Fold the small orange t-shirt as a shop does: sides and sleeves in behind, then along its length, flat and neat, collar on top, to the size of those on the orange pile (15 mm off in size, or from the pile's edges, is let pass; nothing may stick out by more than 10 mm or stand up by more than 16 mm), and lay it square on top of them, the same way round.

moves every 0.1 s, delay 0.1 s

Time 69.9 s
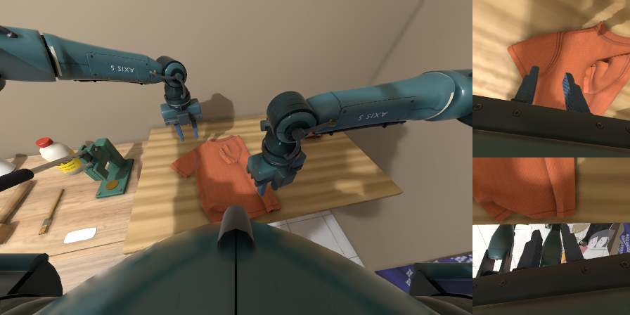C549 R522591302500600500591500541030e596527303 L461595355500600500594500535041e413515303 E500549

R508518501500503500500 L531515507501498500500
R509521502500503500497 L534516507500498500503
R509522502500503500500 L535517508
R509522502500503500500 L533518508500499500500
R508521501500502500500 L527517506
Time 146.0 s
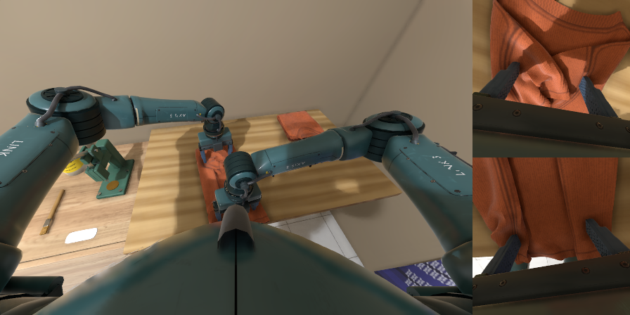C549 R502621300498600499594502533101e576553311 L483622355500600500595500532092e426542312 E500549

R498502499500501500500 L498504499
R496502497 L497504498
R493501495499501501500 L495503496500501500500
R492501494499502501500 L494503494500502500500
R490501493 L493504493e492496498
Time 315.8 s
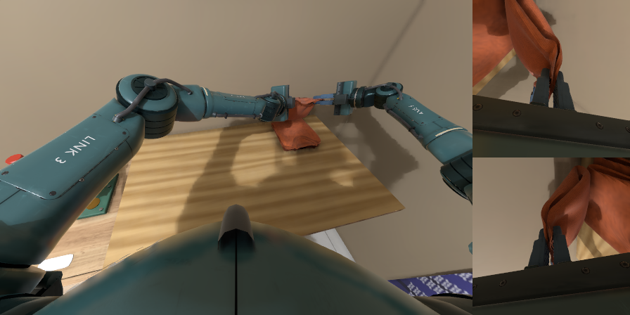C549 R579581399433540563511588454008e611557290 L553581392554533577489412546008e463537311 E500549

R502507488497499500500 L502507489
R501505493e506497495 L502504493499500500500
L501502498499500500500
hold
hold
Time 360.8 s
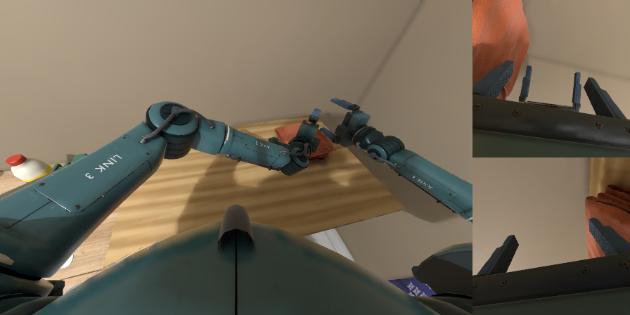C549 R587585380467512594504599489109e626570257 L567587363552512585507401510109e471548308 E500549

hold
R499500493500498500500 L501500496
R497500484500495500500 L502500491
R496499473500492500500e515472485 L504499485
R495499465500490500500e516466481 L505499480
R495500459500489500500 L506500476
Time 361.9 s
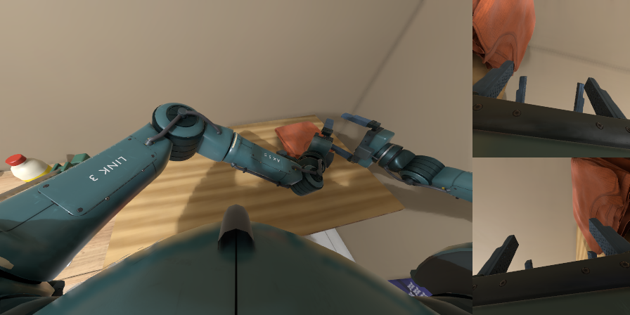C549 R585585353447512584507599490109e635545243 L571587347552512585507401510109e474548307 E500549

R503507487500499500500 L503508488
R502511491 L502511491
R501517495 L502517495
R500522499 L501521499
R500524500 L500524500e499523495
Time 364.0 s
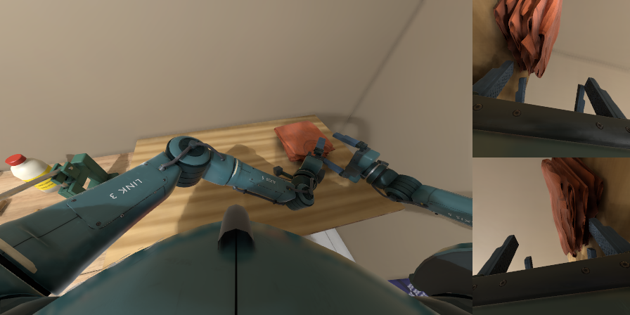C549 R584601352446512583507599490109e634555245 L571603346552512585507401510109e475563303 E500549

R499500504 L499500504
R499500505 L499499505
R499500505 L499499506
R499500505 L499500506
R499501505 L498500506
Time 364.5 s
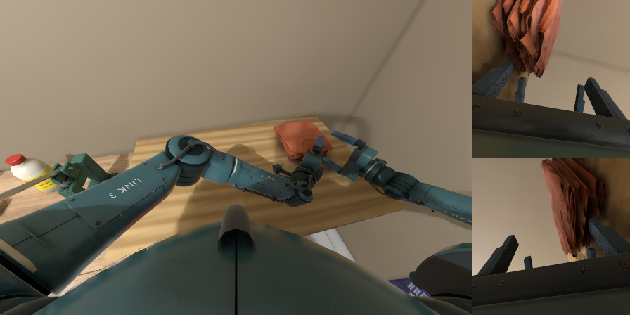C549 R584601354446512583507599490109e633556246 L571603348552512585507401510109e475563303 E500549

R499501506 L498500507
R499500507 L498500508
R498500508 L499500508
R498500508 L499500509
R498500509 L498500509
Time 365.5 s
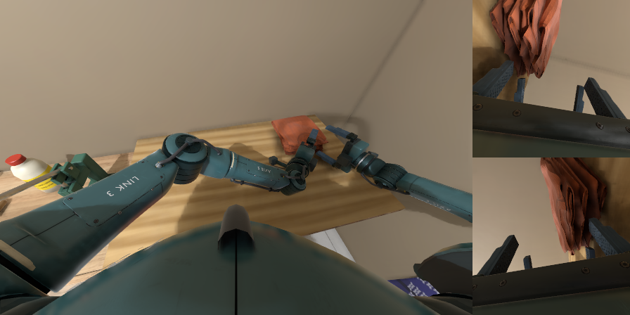C549 R582601363446512583507599490109e631561252 L569603357552512585507401510109e474562304 E500549

R499501507 L498500507
R498500506 L498500507
R498500506 L499500506
R499500505 L499500505
R500500503 L499500503
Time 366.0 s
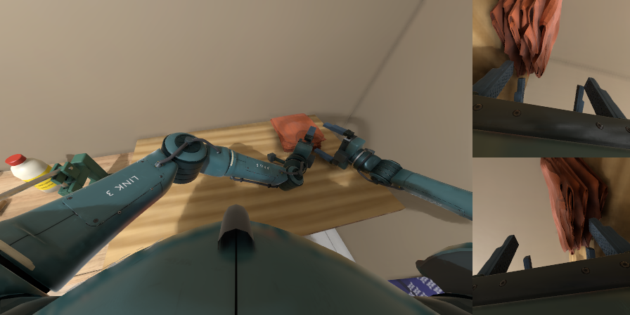C549 R582601366446512583507599490109e630562255 L568603360552512585507401510109e473562304 E500549

L499501502
hold
hold
hold
R499501502
R499501503
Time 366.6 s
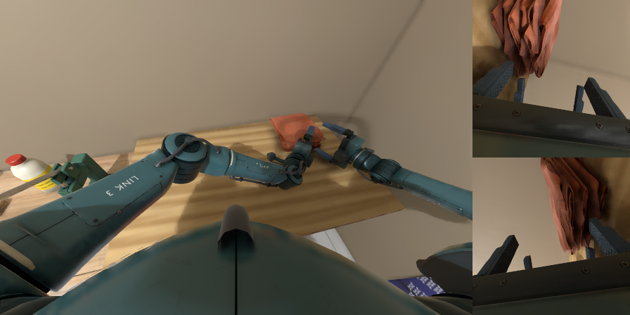C549 R582601367446512583507599490109e629563255 L568603361552512585507401510109e473562304 E500549

R499500503
R499500504
R499500504
R500500503e500496505
hold
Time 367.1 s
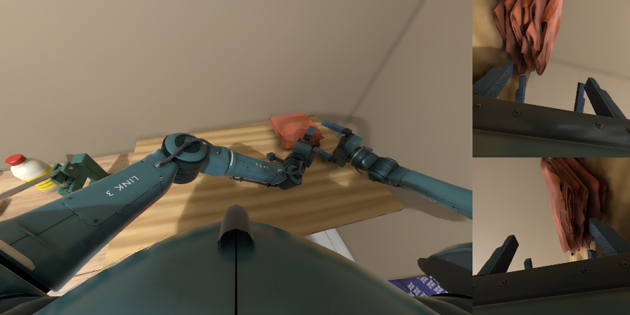C549 R581601368446512583507599490109e629563257 L568603361552512585507401510109e473562304 E500549

hold
R500501501
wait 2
R501500497 L501500497
R502500493 L501499494
R503499489 L502499491
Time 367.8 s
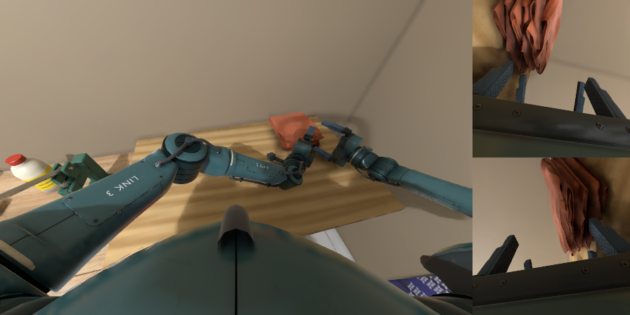C549 R581601368446512583507599490109e629562257 L568603361552512585507401510109e473562304 E500549

R504498486 L501499490
R505498486 L501499488
R505498488 L500498489
R504494492 L500495491
R503490494 L499491493
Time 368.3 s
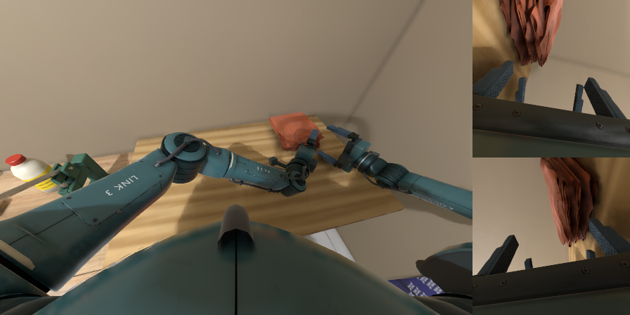C549 R584601362446512583507599490109e632559252 L568603355552512585507401510109e473562304 E500549

R504486495500501500500 L498486493
R505482496500502500500 L497482493
R505480497500502500500 L496480494
R505480498500502500500 L494479497
R504482499500502500500 L493479498499501500500
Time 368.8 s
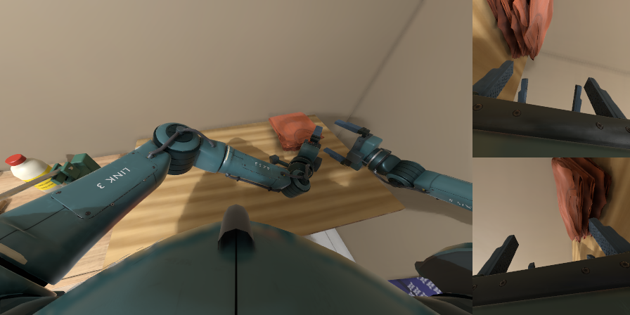C549 R586592359448512585507599490109e634552248 L567595351552512585507401510109e470557307 E500549

R504484500500502500500 L492478499497501500500
R504485500500502500500 L490477501495501501500
R505485500500502500500 L489477501493501502500e485470508
R505485500500502500500 L488476501491502501500e486459507
R504486500500503500500 L488475502490502500500e486452504
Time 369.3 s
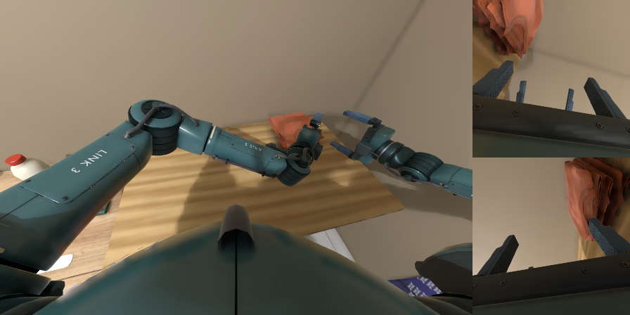C549 R588584358451513586506599489109e635547245 L562583351553519582509402517109e462546311 E500549

R504486500 L487476504490501500500e487455501
R504487500500502500500 L488477504490501499500e488459498
R504486500501503500500 L488476507490500497500e489458495
R504486499500503500500 L488476511489500496500e489458492
R505485499500503500500 L487475516488499495500e486464492
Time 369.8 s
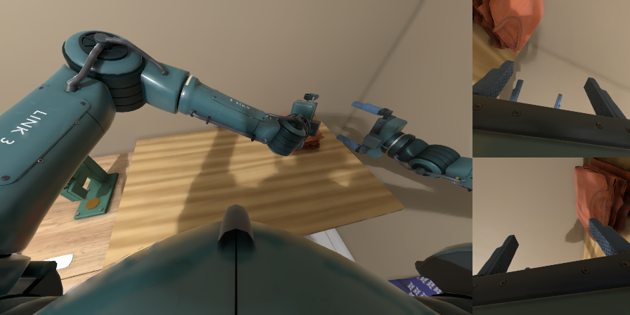C549 R590576358455512589506599489109e636542243 L555570353556533576507407535109e455522311 E500549

R505486499500503500500 L486474519488498493500e482476494
R504487500500503500500 L487475520490498492500
R503488500500503500500 L488479519492498492500e486487496
R503490500 L491484515494498493500e492488496
R502494500 L494489510496498495500e495491496
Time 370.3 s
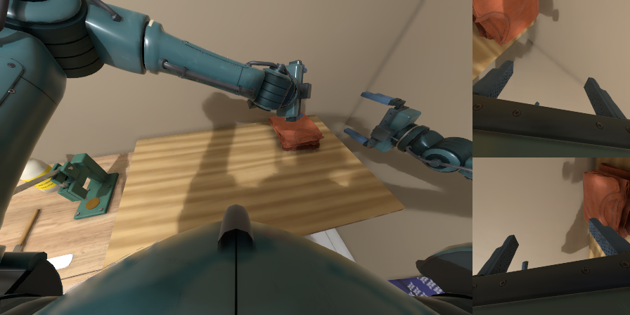C549 R593569358460513591505599488109e636538240 L548557362558540570495415553109e447509308 E500549

L497495505e498495498
R500499500500501500500 L499498502499500499500
hold
hold
hold
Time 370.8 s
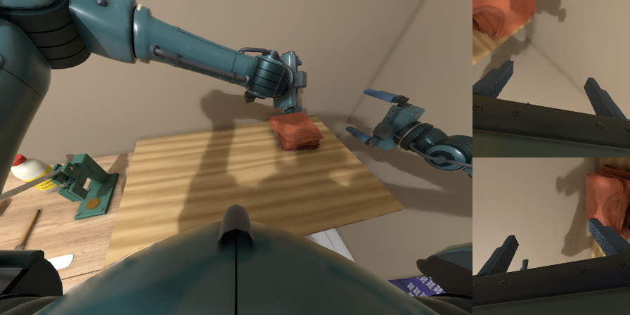C549 R593567358461513591505599488109e636537240 L547554365559541570490418557109e446507307 E500549

R499502502500499500500 L501504500501500502500
R497504505 L502509499503499504500
R495508508499499500500 L504515499504499506500
R493510511498498499500 L505520499505499507500
R491512513497496499500 L506523499507498508500
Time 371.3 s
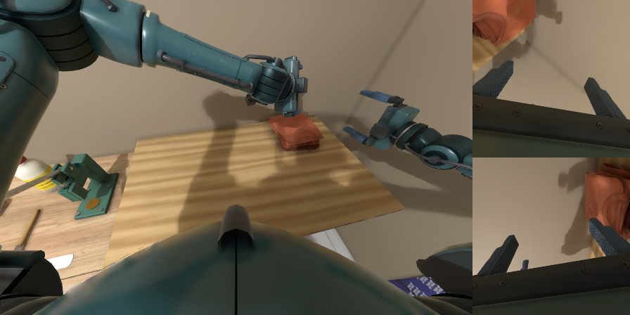C549 R592569360460513591505599488109e636540242 L548558365557541571494416554109e449507307 E500549

R490514514497496499500 L507525499508497509500
R490513514497497499500 L507526499508497508500
R490513512497497498500 L507524500508497506500
R490512512497497498500 L507523501507497505500
R490513511497497499500 L508522503507497505500
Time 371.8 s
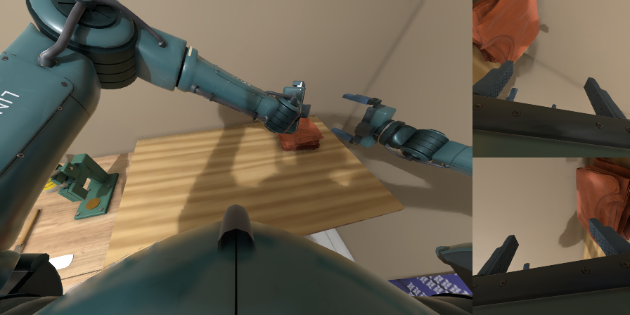C549 R587576367456519588509598484109e634546250 L551571365547538579504409541109e460514308 E500549

R489513511497497499500 L510522504507496505500
R489513511497497498500e495497519 L510522504508496504500e521527499
R490513511498498498500e495497519 L510521504507496503500e516534501
R491513510498498499500 L508521504506496502500e512537501
R493513508498498499500 L506518503505497501500e508532500
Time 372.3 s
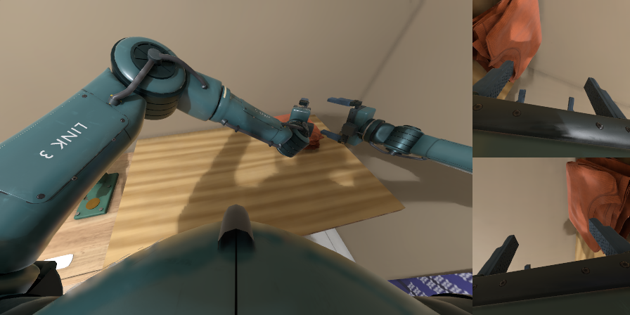C549 R581582374452524584512597479109e632546260 L556583367539530587509405529109e471527308 E500549

R495512505 L504516502504498501500e505527500
R497512503 L502514502e502523499
R499512502e497504505 L501513501e499516501
R500511502 L499512501e500513500
R500510501 L499511501
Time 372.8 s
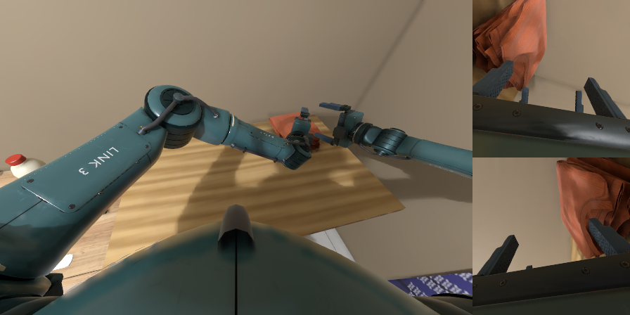C549 R579589376450526583513597478109e630548265 L558591368535526590510403524109e473541308 E500549

R500509500 L500508501
R500505501 L500505501
L500503500
R500501500
L500500500
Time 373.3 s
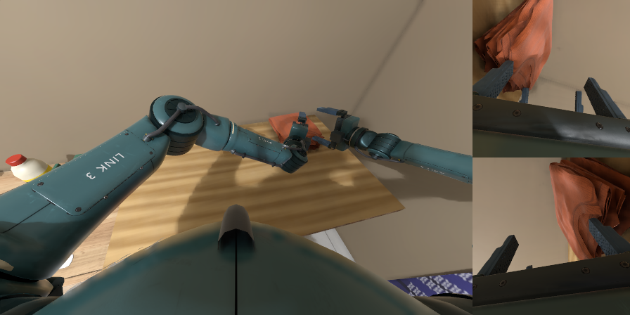C549 R579593377450526583514597478109e629550266 L558595368536526590510403524109e474544307 E500549

hold
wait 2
R500501500 L500501500
R500502500 L500502501
R500503500 L500504501
R500504500 L500504501
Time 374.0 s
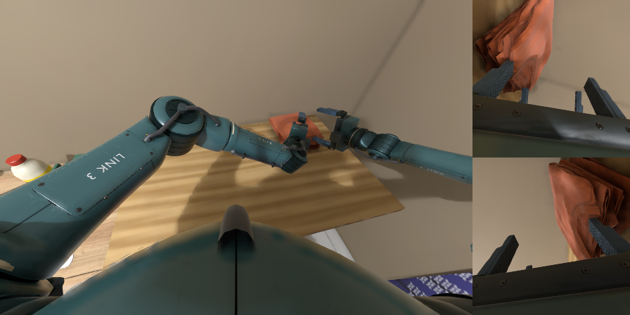C549 R579594377450526583514597478109e629550266 L558596369536526590510403524109e474545307 E500549

R500504500 L500504501
R500503500
R500503500
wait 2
R499502500
R499501500 L501501501
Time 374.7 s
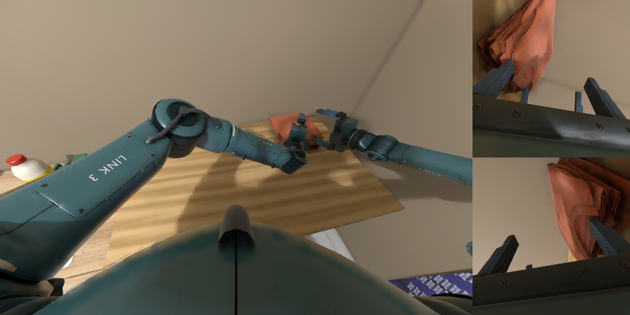C549 R579595377450526583514597478109e629551266 L558597369536525590510403523109e474546307 E500549

R498501500 L502501501
R497501500 L503501501
R496501500 L503501501
R496501499 L504501501e500506499
R496501499 L504501501e499508499
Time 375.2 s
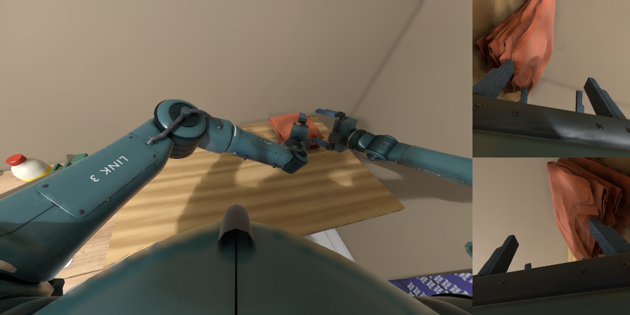C549 R578595377451526583514597478109e629551266 L559597369535526590510403524109e475546307 E500549

R497501499 L503502502e500508499
R497501499 L503501501e501505499
R498501500 L503501501e501503499
hold
hold
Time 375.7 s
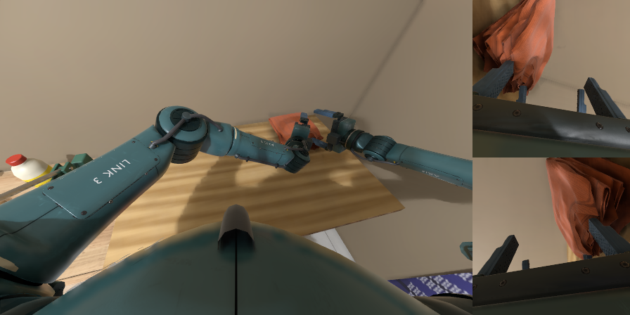C549 R576595376451526583514597478109e629552266 L561597370535526590510403524109e475549306 E500549

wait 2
R500498500 L500499500
R500496500 L500496500
R500492501 L500492500
R501489501 L500489500
R501487500 L500487500
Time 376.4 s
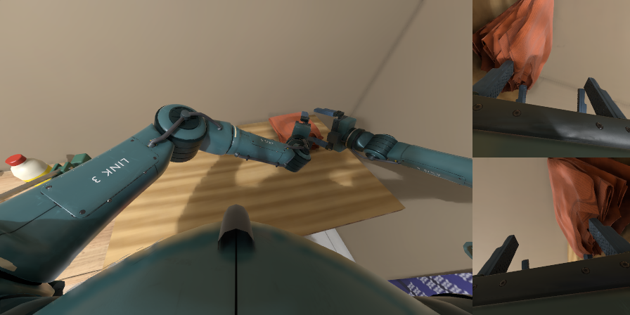C549 R576593376450526583514597478109e629551266 L561595369536526590510403524109e475548307 E500549

R500488500 L500488500
R500491500 L500491500
R500493500 L499494500
L500497500
L500499500
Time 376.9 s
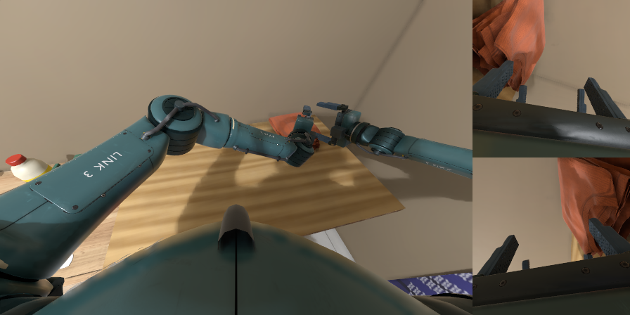C549 R576587376450526583514597478109e630547265 L560589369536526590510403524109e473544308 E500549

hold
hold
R502500497 L501500497
R504499493 L502499493
R507498488500501500500 L504499486
R510498484 L506499482
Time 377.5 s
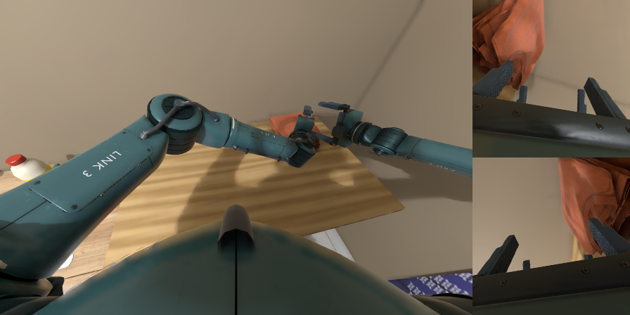C549 R577587375451526583514597478109e630547264 L561589368536526590510403524109e474544308 E500549

R512497481500501500500 L507498479
R512497479500501500500 L507498478
R512498480500501500500 L506498479
R511498482500501500500 L506498482
R508498486 L505499486
